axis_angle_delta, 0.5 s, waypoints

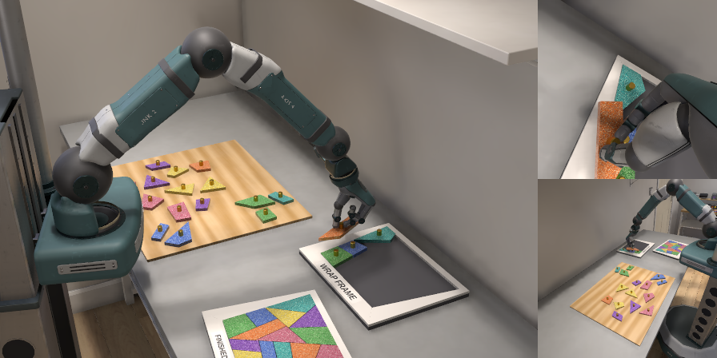R 618 141 68, -33 3 -94, 94 6 -32, 4, tips 21 23 125, 19 44 117, 5 40 64. Base. Camera 302 -1335 985, 8 88 -46, 99 -11 -4

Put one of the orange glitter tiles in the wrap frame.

position: 3.3 -7.6 -2.3; rotation: 0.09 0.00 -1.00 11.4; gripper: 0.0; thumb: 0.1 0.8 -0.1; index: 0.1 -0.5 -0.3; middle: 0.0 0.0 0.0
base: 0.0 0.0 0.0
